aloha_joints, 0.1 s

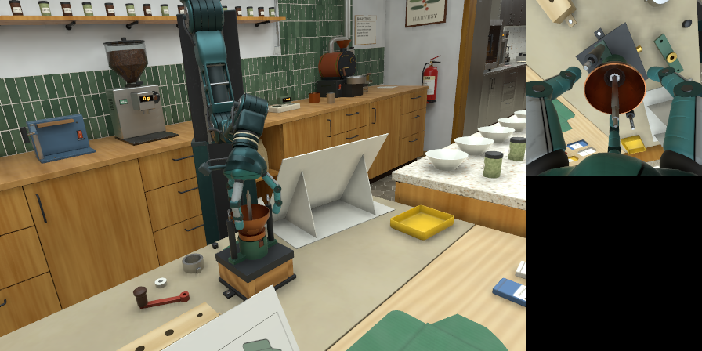R joints -17 12 103 -26 -84 -142, 485 74 991, 0 0 -100, -90 43 0, 107, tips 0 -62 153, 54 31 153, -53 31 153. Torso joints 835. Base. Camera 1244 65 1334, -95 6 -32, 9 99 -8
[-0.293, 0.209, 1.800, -0.446, -1.466, -2.482, 0.73, 0.000, -0.062, 0.153, 0.054, 0.031, 0.153, -0.053, 0.031, 0.153, 0.835, 0.000, 0.000, 0.000]

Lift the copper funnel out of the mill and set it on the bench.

[-0.293, 0.209, 1.801, -0.446, -1.467, -2.483, 0.65, 0.000, -0.054, 0.153, 0.050, 0.029, 0.153, -0.049, 0.029, 0.153, 0.835, 0.000, 0.000, 0.000]
